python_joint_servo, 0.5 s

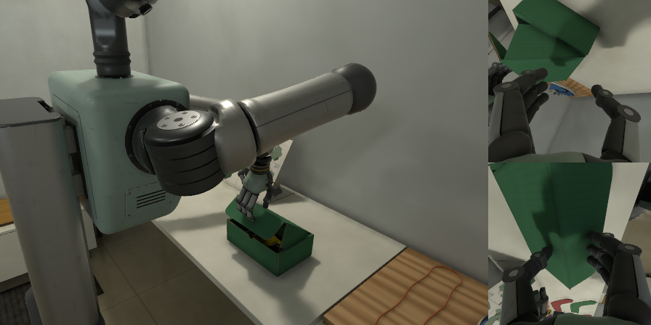R joints 104 12 -114 111 -59 -1 6, 452 16 175, 9 12 -99, -100 -2 -10, 55, tips 0 -38 145, 23 36 147, 0 35 147, -23 36 147. L joints 78 44 -91 72 -60 40 -35, 584 159 173, -12 -74 -67, 90 20 -38, 70, tips 0 45 145, 23 -42 147, 0 -43 147, -23 -43 147. Torso joints 808. Base. Camera -161 -653 702, 59 71 -38, 78 -63 2
right.servo_j([1.824, 0.218, -1.997, 1.940, -1.028, -0.010, 0.099])
right.gripper.move(0.055)
right.move_thumb(0.000, -0.038, 0.145)
right.move_index(0.023, 0.036, 0.147)
right.move_middle(0.000, 0.035, 0.147)
right.move_ring(-0.023, 0.036, 0.147)
left.servo_j([1.358, 0.764, -1.589, 1.264, -1.046, 0.691, -0.605])
left.gripper.move(0.070)
left.move_thumb(0.000, 0.045, 0.145)
left.move_index(0.023, -0.042, 0.147)
left.move_middle(0.000, -0.043, 0.147)
left.move_ring(-0.023, -0.043, 0.147)
torso.move(0.808)
base.move(0.000, 0.000, 0.000)

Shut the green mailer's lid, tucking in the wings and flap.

right.servo_j([1.824, 0.217, -1.995, 1.939, -1.028, -0.008, 0.100])
right.gripper.move(0.056)
right.move_index(0.023, 0.034, 0.147)
left.servo_j([1.455, 0.238, -1.909, 0.733, -1.036, 0.750, -0.862])
left.gripper.move(0.071)
left.move_index(0.023, -0.043, 0.147)
left.move_middle(0.000, -0.042, 0.147)
